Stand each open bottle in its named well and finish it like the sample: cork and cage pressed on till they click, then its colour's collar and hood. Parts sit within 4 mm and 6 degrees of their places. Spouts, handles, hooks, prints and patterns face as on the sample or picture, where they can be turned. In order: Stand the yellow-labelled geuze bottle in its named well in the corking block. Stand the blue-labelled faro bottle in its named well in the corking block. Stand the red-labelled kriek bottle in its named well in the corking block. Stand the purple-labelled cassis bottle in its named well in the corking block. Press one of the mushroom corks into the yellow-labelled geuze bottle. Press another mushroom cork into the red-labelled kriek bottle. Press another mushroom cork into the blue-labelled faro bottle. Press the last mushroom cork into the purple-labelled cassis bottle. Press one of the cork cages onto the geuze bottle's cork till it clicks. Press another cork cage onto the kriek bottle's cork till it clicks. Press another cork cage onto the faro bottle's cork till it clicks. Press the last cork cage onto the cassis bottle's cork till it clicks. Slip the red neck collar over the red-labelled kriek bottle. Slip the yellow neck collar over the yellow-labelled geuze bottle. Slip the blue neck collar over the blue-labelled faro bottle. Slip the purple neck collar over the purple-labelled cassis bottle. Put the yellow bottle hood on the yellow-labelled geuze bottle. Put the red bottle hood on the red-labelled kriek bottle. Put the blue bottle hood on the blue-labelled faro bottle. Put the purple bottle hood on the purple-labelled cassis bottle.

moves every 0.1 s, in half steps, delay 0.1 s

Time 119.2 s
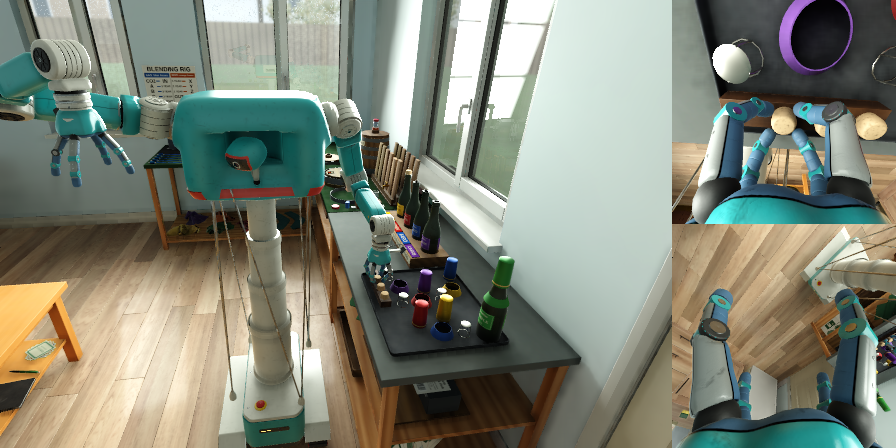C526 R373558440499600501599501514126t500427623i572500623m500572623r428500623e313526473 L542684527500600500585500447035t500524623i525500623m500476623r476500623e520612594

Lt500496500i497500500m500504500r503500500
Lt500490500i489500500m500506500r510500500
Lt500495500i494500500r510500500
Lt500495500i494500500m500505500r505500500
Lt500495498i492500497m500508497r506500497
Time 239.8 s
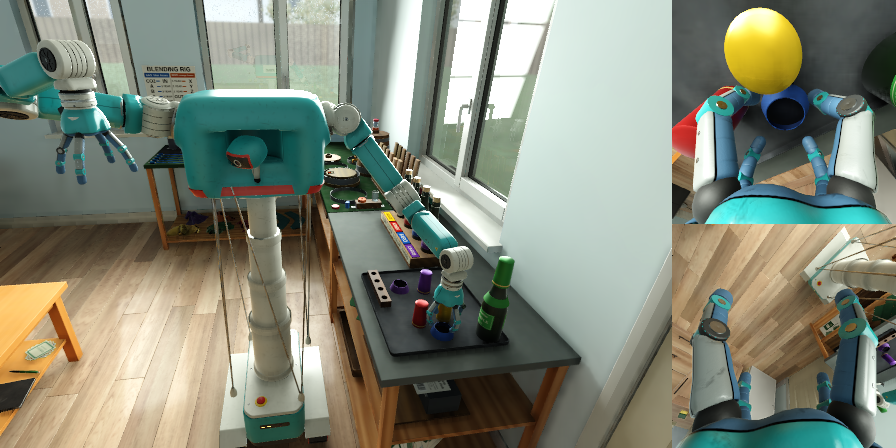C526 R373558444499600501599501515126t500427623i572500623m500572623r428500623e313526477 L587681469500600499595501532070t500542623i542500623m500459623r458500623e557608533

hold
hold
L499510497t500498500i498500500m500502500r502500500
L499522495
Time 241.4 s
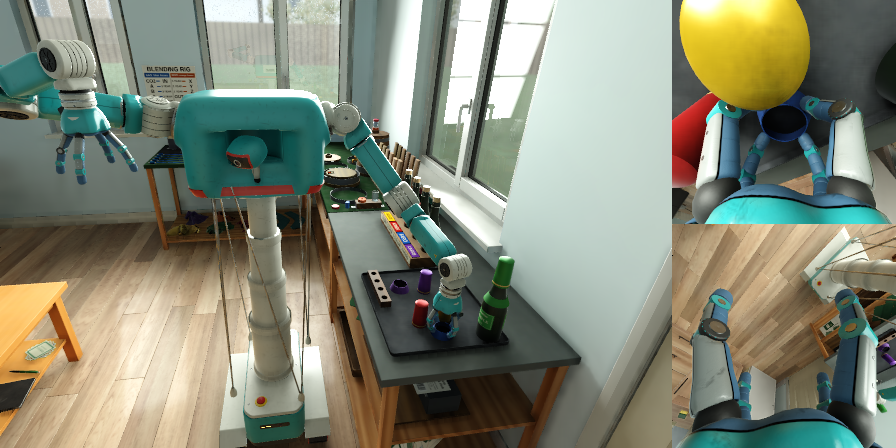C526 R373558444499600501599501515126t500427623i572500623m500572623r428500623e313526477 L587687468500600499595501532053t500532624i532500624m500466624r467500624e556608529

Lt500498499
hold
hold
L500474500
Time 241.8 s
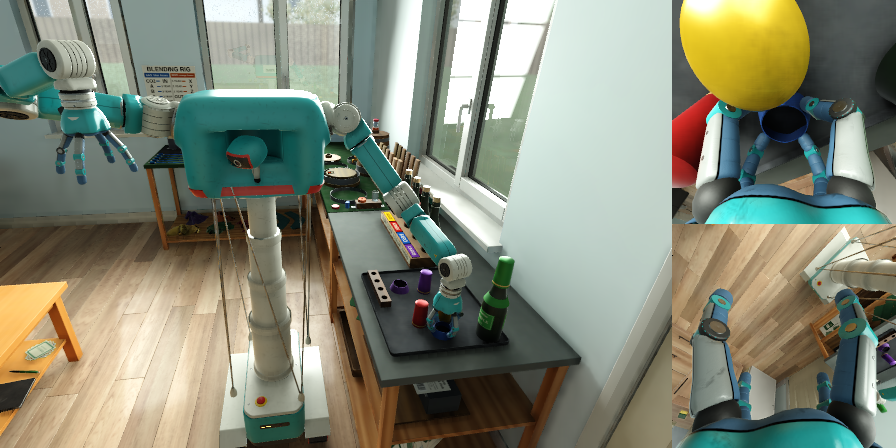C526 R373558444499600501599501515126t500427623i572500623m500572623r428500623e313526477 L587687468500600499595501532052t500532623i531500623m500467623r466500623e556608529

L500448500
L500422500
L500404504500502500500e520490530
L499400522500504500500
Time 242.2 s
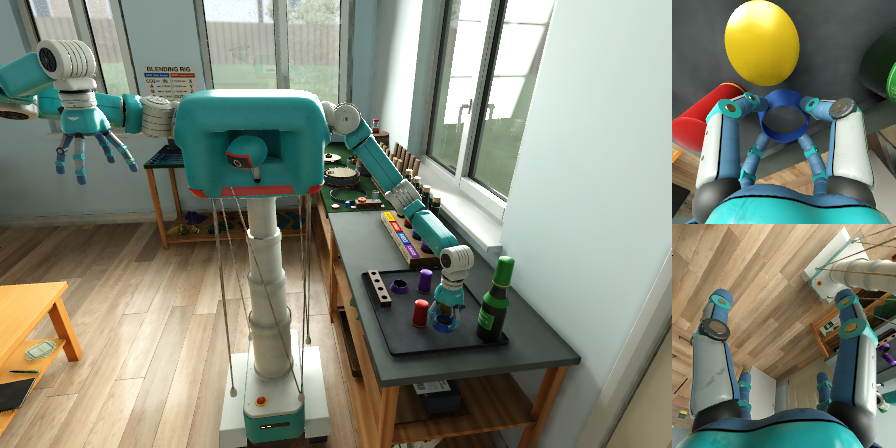C526 R373558444499600501599501515126t500427623i572500623m500572623r428500623e313526477 L587674468500600499595500532052t500532623i531500623m500467623r466500623e560607535

L497406546502504501500
L493424572502504501500
L491442592500504500500
L490456602500504500500
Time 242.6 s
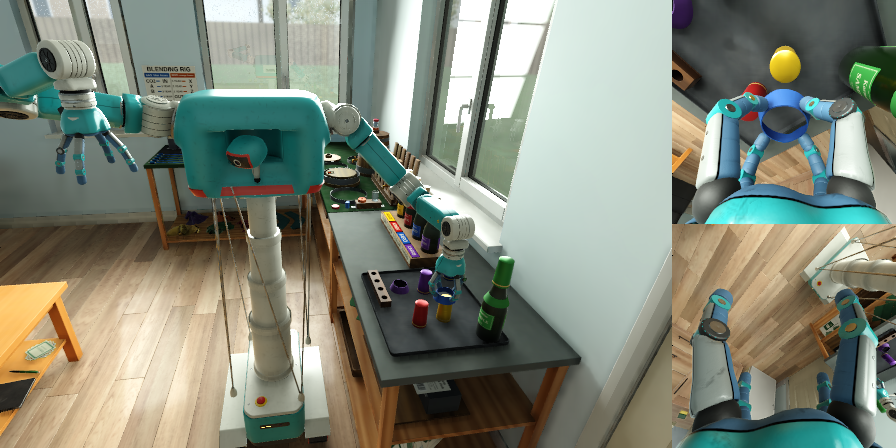C526 R373558444499600501599501515126t500427623i572500623m500572623r428500623e313526477 L586656480500600500596500529052t500532623i531500623m500467623r466500623e565604553

L493462604500506500500e499488603
L495464605501506503500e493484602
L499464603501504503500e490476598
L503460603500504500500e487468596
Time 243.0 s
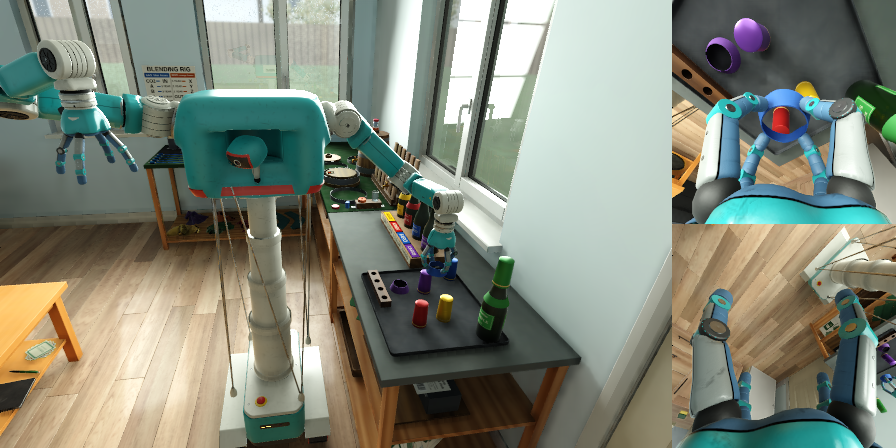C526 R373558444499600501599501515126t500427623i572500623m500572623r428500623e313526477 L584648503500600499597500525052t500532623i531500623m500467623r466500623e564600576

L506458602500504500500e484464592
L509456602502504501500e481460590
L511454601502506501500e475458585
L510450600500506500500e468458581
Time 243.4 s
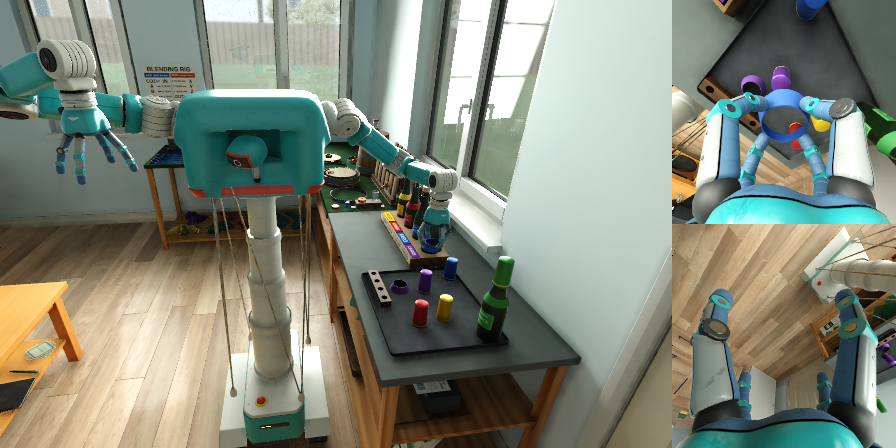C526 R373558444499600501599501515126t500427623i572500623m500572623r428500623e313526477 L586639525500600500598500521052t500532623i531500623m500467623r466500623e559591596

L505448600500504500500
L501446599500504500500
L500446597502504501500
L498444596502504501500
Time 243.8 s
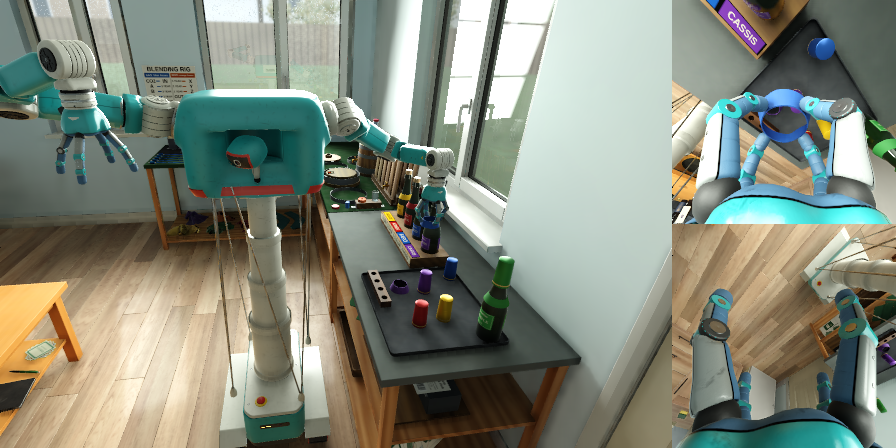C526 R373558444499600501599501515126t500427623i572500623m500572623r428500623e313526477 L586628547500600499598500518052t500532623i531500623m500467623r466500623e550581612

L497444595500504500500
L496446597500506500500
L499448598500506500500e441464542
L506454598500504500500e443492527
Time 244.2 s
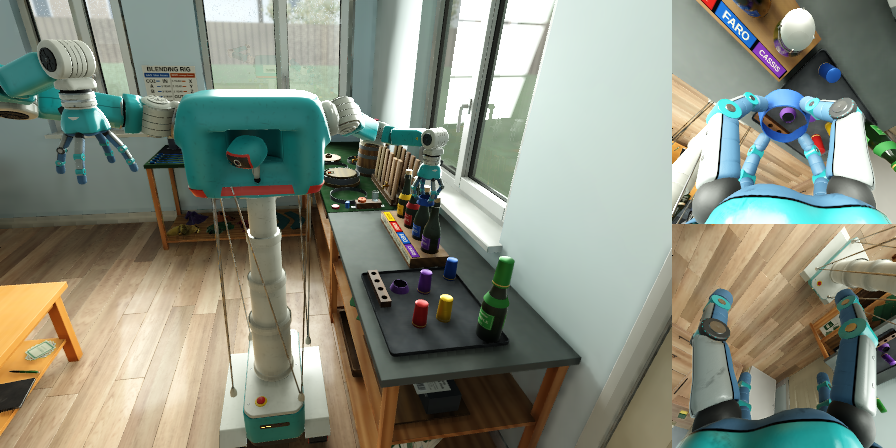C526 R373558444499600501599501515126t500427623i572500623m500572623r428500623e313526477 L586616568500600500599500514052t500532623i531500623m500467623r466500623e537572624

L513464602502504501500e449496521
L524478603502504501500e464484519
L532488601500506500500e477486512
L536498590500506500500e491496504
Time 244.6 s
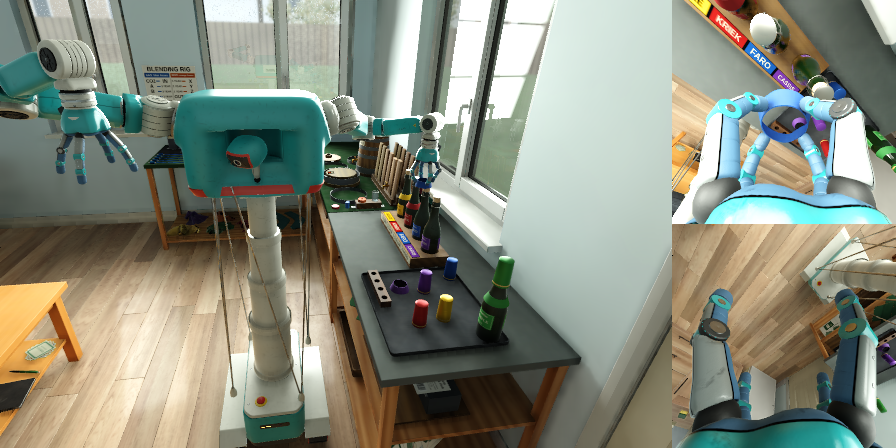C526 R373559444499600501599501515126t500427623i572500623m500572623r428500623e313526477 L590610591500600500599500511052t500532623i531500623m500467623r466500623e528570628

L535506575e500498500
L526512552502504501500e503500499
L514514529
L505508512501502498500
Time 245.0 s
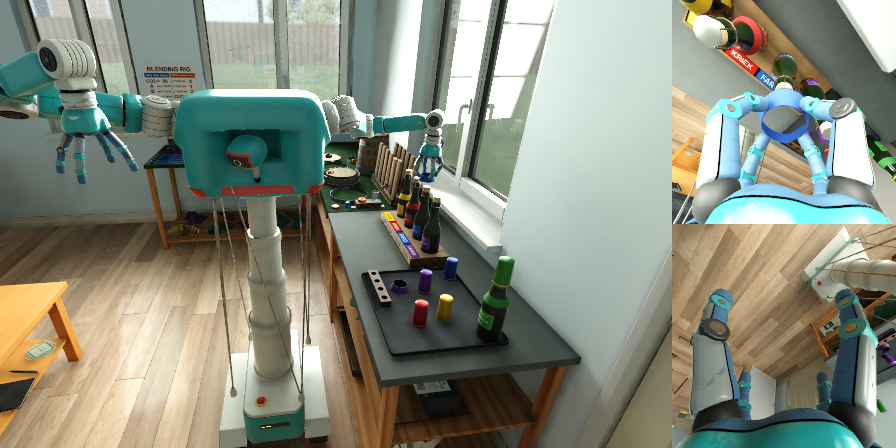C526 R373558444499600501599501515126t500427623i572500623m500572623r428500623e313526477 L596612605499600500600501507052t500532623i531500623m500467623r466500623e529570628

hold
L500498500
hold
hold
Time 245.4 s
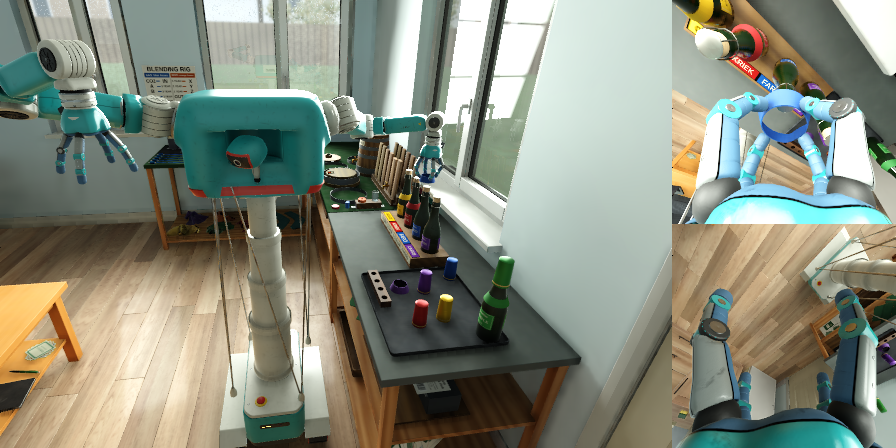C526 R373558444499600501599500515126t500427623i572500623m500572623r428500623e312526477 L597612606500600500600500507052t500532623i531500623m500467623r466500623e528570628

hold
hold
L501498498
Lr502500500
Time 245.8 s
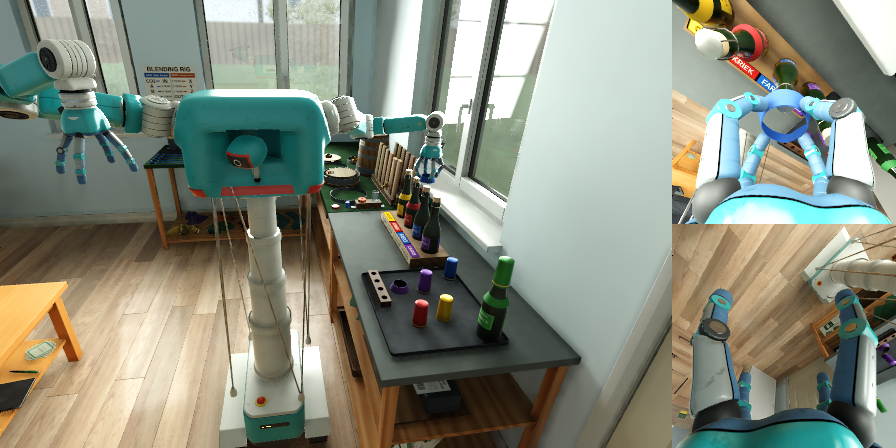C526 R373558444499600501599501515126t500427623i572500623m500572623r428500623e312526477 L597612606500600500600500507052t500532623i531500623m500467623r466500623e528570628

hold
hold
L501516503e499522493
L502534504e500544484
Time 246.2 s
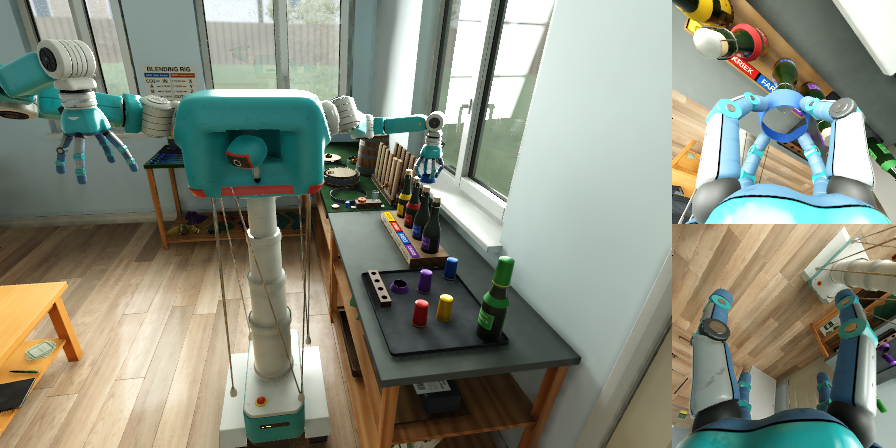C526 R373558444499600501599500515126t500427623i572500623m500572623r428500623e312526477 L597613606500600500600500507052t500532623i531500623m500467623r466500623e528571627

L502550501e496544484
L502560501e494534487
L499566502e494532487
L497568501e492532486
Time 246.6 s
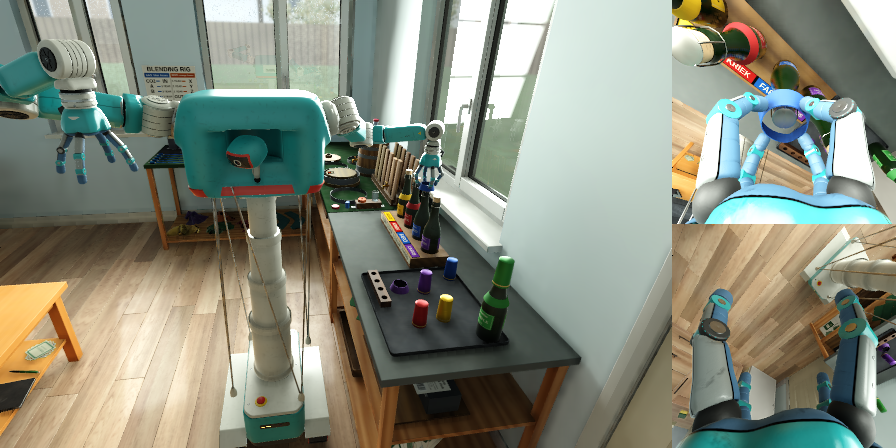C526 R373558444499600501599500515126t500427623i572500623m500572623r428500623e312526477 L597625606500600500600500507052t500532623i531500623m500467623r466500623e527580624

L498566499e495530485
L500562500e496528486
L500548500
L500532500
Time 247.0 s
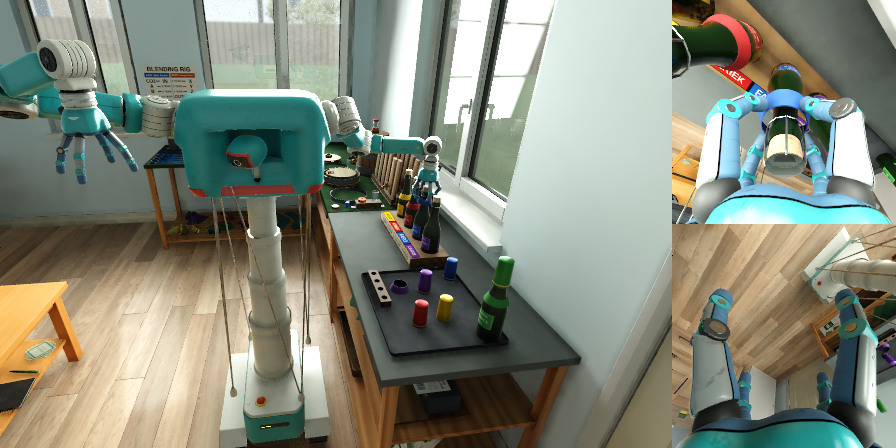C526 R373558444499600501599501515126t500427623i572500623m500572623r428500623e312526477 L597639606500600500600500507052t500532623i531500623m500467623r466500623e526586621

L500516500
hold
hold
hold
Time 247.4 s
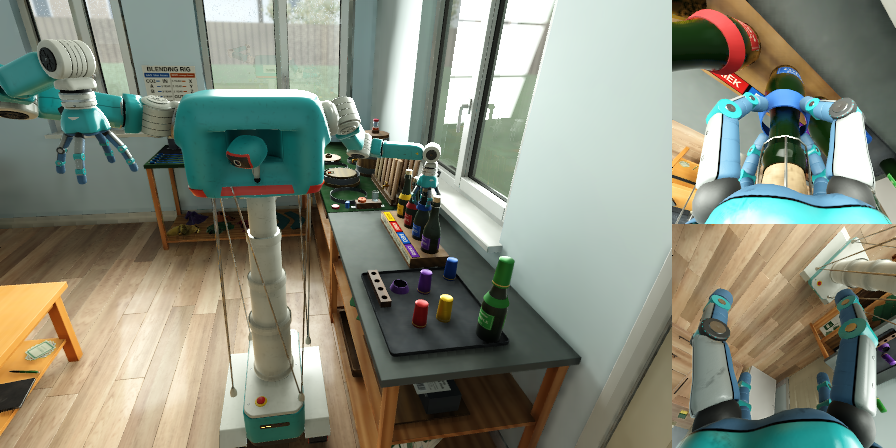C526 R373558444499600501599501515126t500427623i572500623m500572623r428500623e312526477 L597643606500600500600500507052t500532623i531500623m500467623r466500623e526587621

hold
L499498502
hold
hold
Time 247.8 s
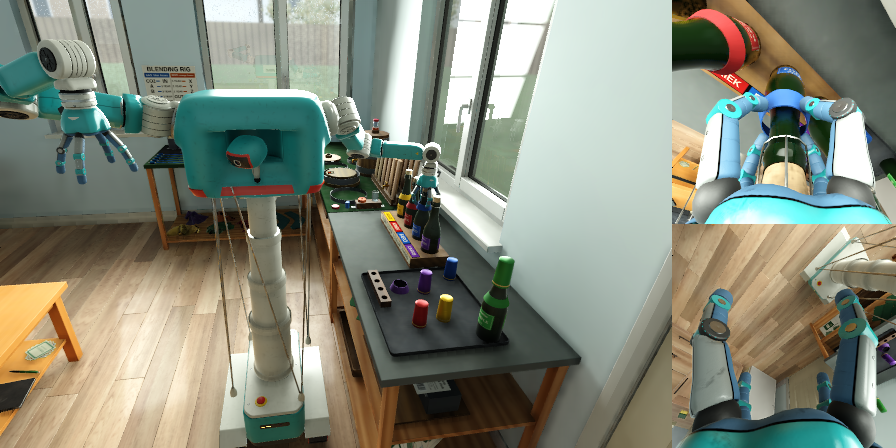C526 R373558444499600501599501515126t500427623i572500623m500572623r428500623e312526477 L597642606500600500600500507052t500532623i531500623m500467623r466500623e526587621

hold
Lt500499500i499500500m500501500r501500500
Lt500501500i499500500m500501500r501500500
Lt500502500i502500500m500498500r498500500
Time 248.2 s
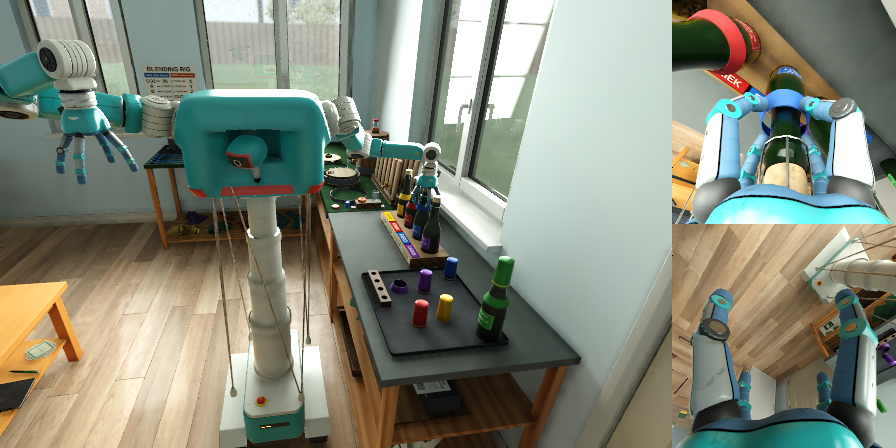C526 R373558444499600501599501515126t500427623i572500623m500572623r428500623e312526477 L597642606500600500600500507052t500532623i532500623m500467623r466500623e526587621

Lt500502500i502500500m500498500r498500500
Li502500500m500498500
Lt500501500i502500500
L500496500t500504500i504500500m500498500r498500500
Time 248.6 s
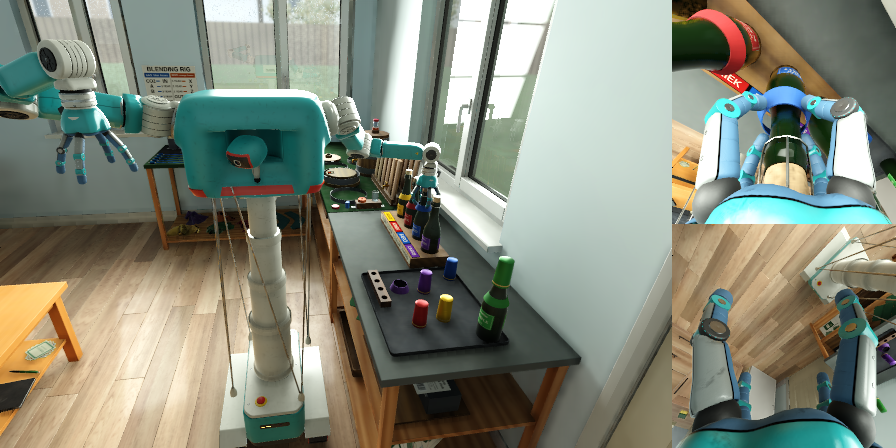C526 R373558444499600501599501515126t500427623i572500623m500572623r428500623e312526477 L597642606500600500600500507056t500534623i533500623m500465623r465500623e526587621

L500492500i504500500m500498500
L499480502t500507500i507500500m500494500r494500500
L499462502i506500500
L502440501
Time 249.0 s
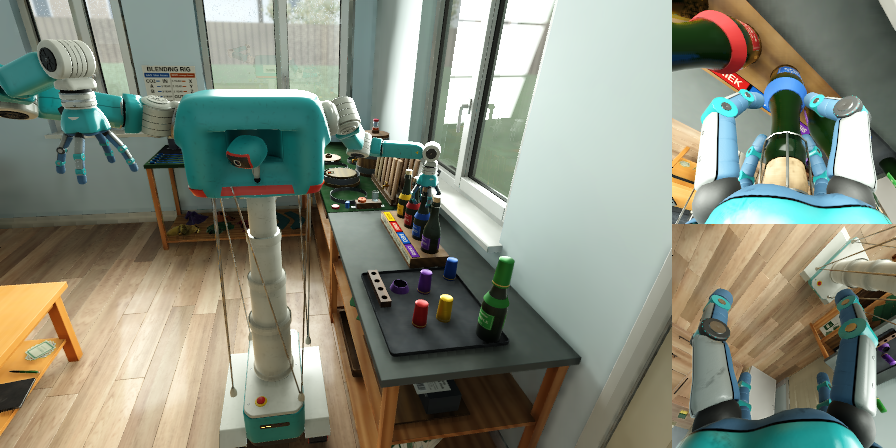C526 R373558444499600501599501515126t500427623i572500623m500572623r428500623e312526477 L597640606500600500600500507065t500539623i539500623m500461623r461500623e526585622

L502418501
L500410500e508466514
L500418500e510470510
L494436494500502500500e504476509
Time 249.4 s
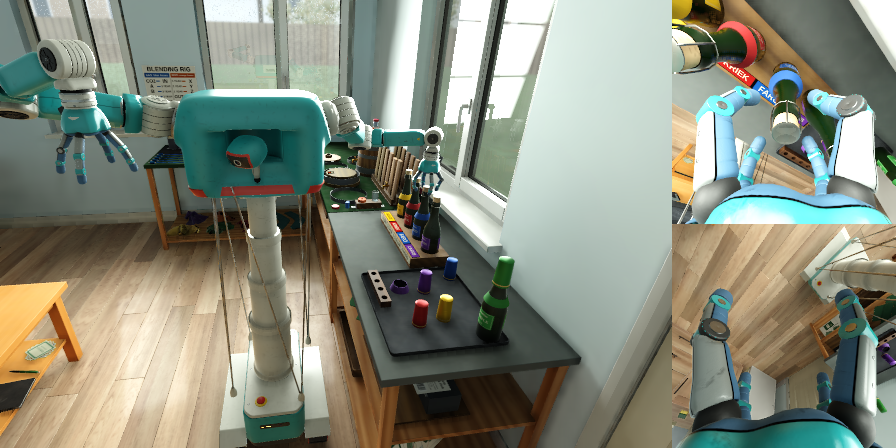C526 R373558444499600501599501515126t500427623i572500623m500572623r428500623e312526477 L597623606501600500600499507070t500542623i542500623m500459623r459500623e527577625

L482464487499506502500
L465492473499508502500
R500498500 L443516458500512500500
L434534446500516500500
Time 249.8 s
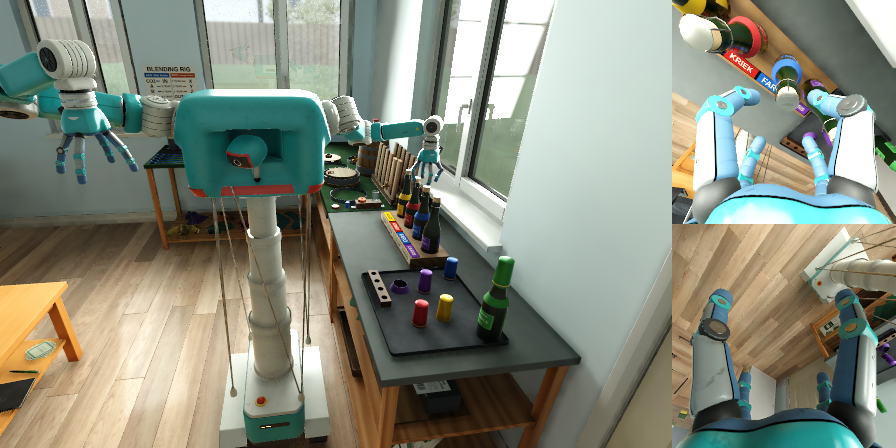C526 R373558444499600501599501515126t500427623i572500623m500572623r428500623e312526477 L592617602500600500600500502070t500542623i542500623m500459623r459500623e523577626

L433544439500518500500
L438550435500518500500
L442556432499516502500e467544481
L447560431499516502500
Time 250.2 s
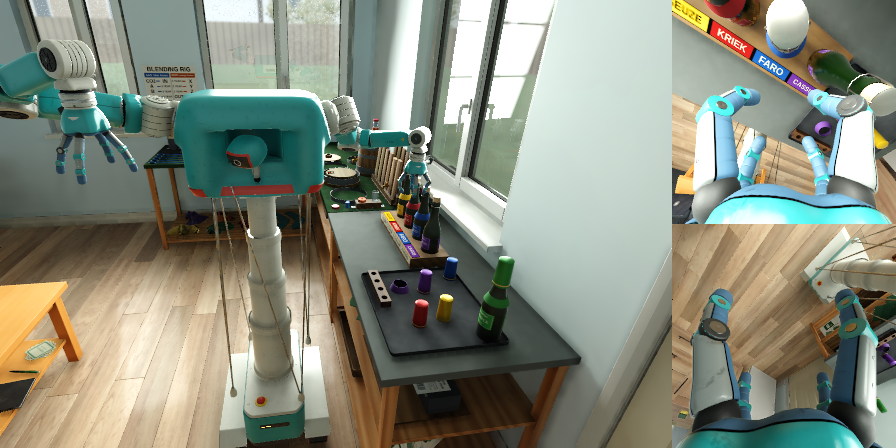C526 R373558444499600501599501515126t500427623i572500623m500572623r428500623e313526477 L577627588501600501599500489070t500542623i542500623m500459623r459500623e514585624

L453562429500516500500
L457562430498516499500
L458562428497518501500
L459558426499518502500
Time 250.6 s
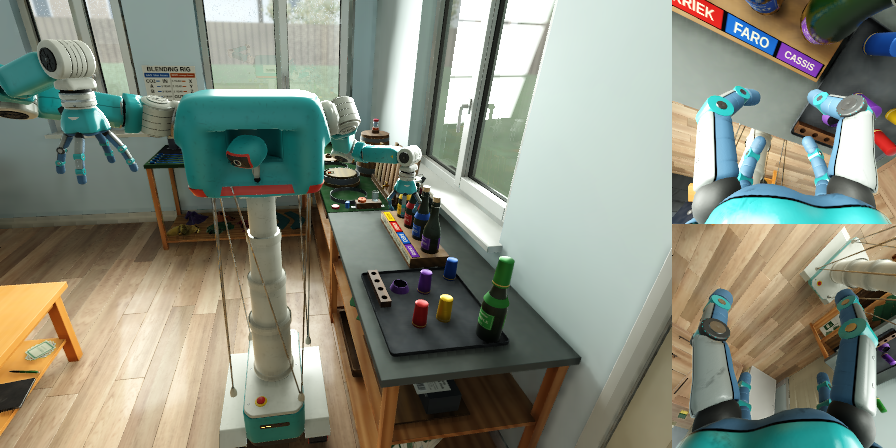C526 R373558444499600501599501515126t500427623i572500623m500572623r428500623e313526477 L567642573500600500597500476070t500542623i542500623m500459623r459500623e510594618

L459556423500516500500
L460556422500516500500
L461554420500516500500
L466554418500516500500e507548451
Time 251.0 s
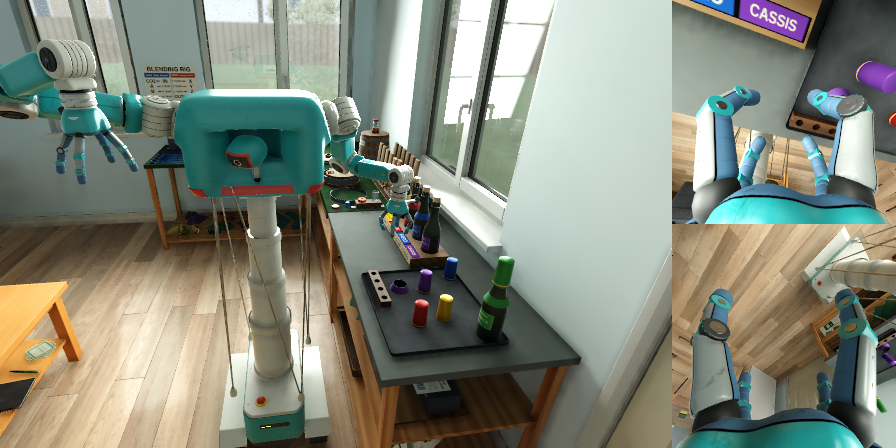C526 R373558444499600501599500515126t500427623i572500623m500572623r428500623e313526477 L558654556500600500593500464070t500542623i542500623m500459623r459500623e511603610

L477556415500518500500e528542454
L494556418500518500500e553532456
L514558423500516500500e561528450
L531558430499516502500e573520449
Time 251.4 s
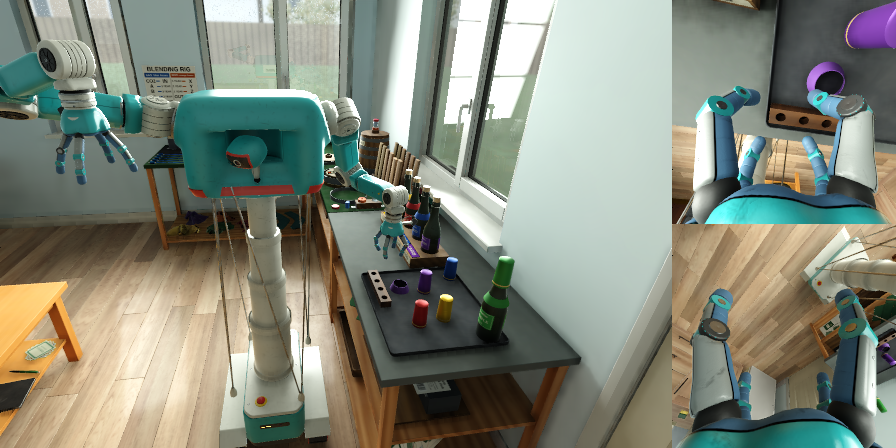C526 R373558444499600501599500515126t500427623i572500623m500572623r428500623e313526477 L554667537500600501588500452070t500542623i542500623m500459623r459500623e521611599

L541554440499516502500e571514453
L536544456498514499500
L522532473498512499500
L510520490500508500500
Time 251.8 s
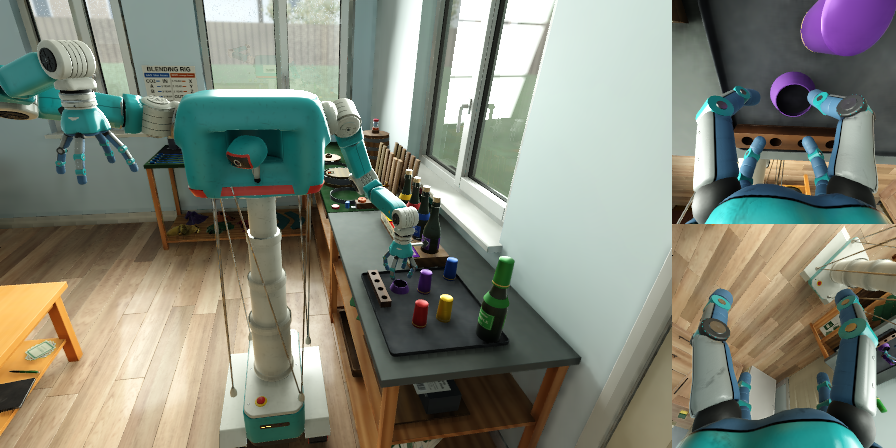C526 R373558444499600501599501515126t500427623i572500623m500572623r428500623e313526477 L562679525500600500582500443070t500542623i542500623m500459623r459500623e532614590

hold
hold
hold
L501512498t500498500i498500500m500502500r502500500
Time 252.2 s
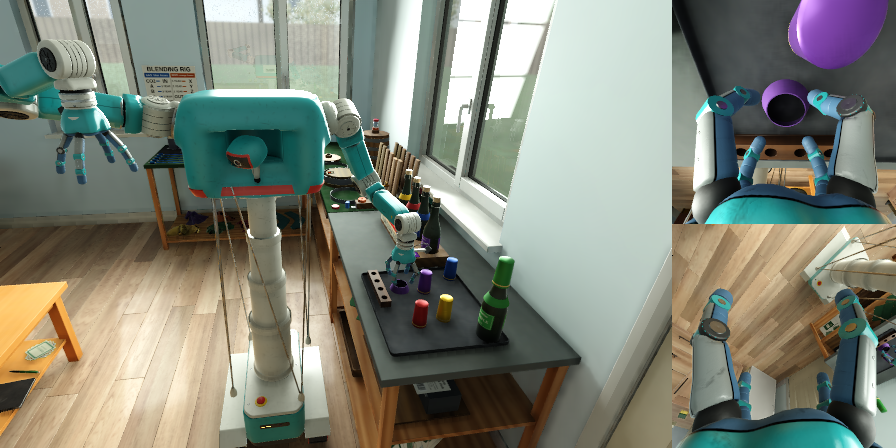C526 R373558444499600501599501515126t500427623i572500623m500572623r428500623e313526477 L563681525500600500581500441070t500542623i542500623m500459623r459500623e532614590

L502524497
L501528498i498500500m500502500r502500500
L500524500t500499500i498500500m500502500r503500500
L497514501t500498500i498500500m500502500
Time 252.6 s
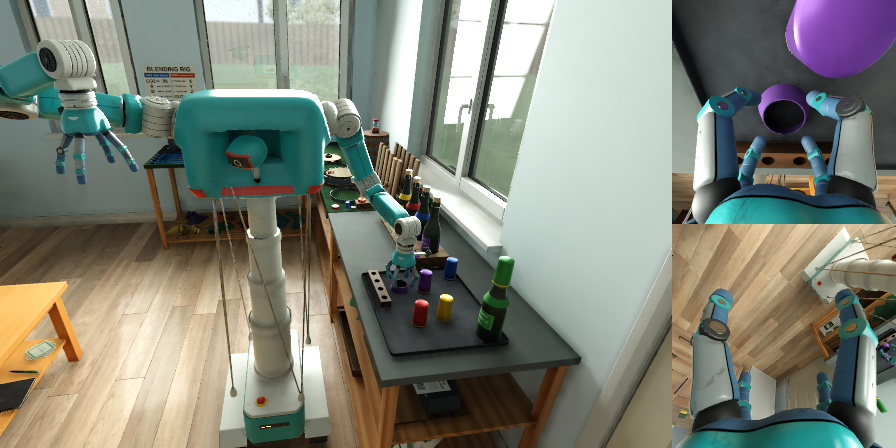C526 R373558444499600501599501515126t500427623i572500623m500572623r428500623e313526477 L563686524500600500581500441067t500540623i540500623m500460623r460500623e532615588

Li498500500m500502500
Li498500500m500502500r502500500
Lt500496500i496500500m500504500r504500500
Lt500490500i490500500m500505500r505500500
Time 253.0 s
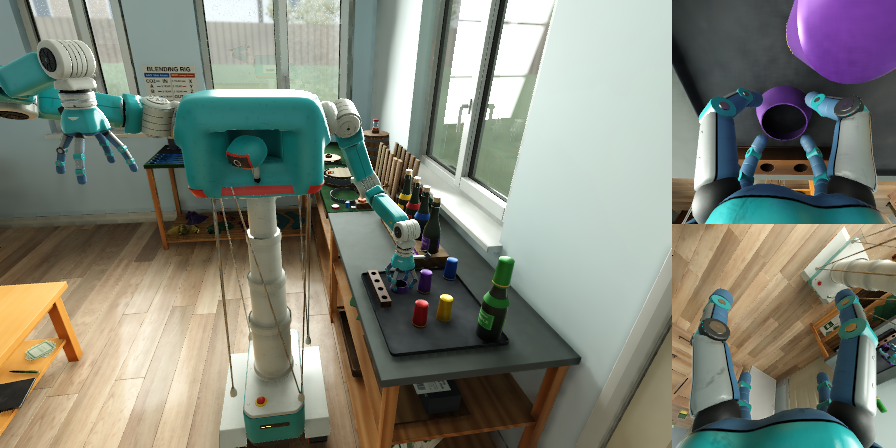C526 R373558444499600501599501515126t500427623i572500623m500572623r428500623e313526477 L563687524500600500581500441063t500538623i538500623m500462623r462500623e532615587

Lt500495500i495500500m500505500r505500500
Lt500495500i495500500m500505500r505500500
Lt500497500i496500500m500505500r505500500
Lt500498499i498500499m500502499r502500499
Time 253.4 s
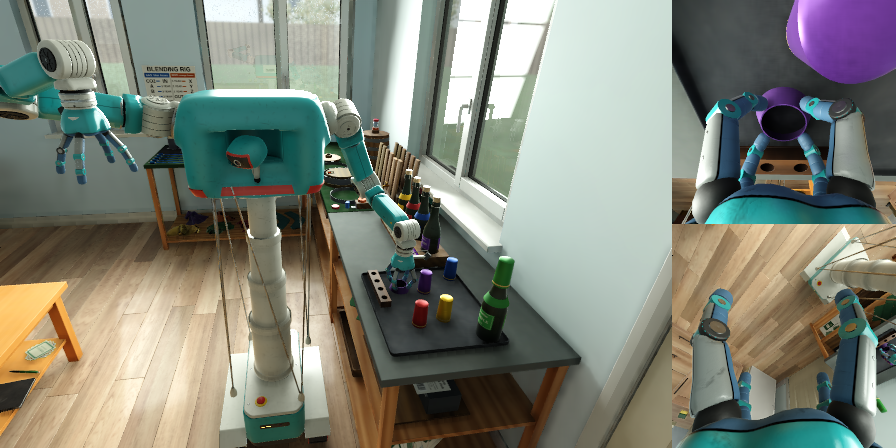C526 R373558444499600501599501515126t500427623i572500623m500572623r428500623e313526477 L563687524500600500581500441052t500531623i532500623m500467623r467500624e532615587

Li498500499
Lm500501499
Lt500499500
hold
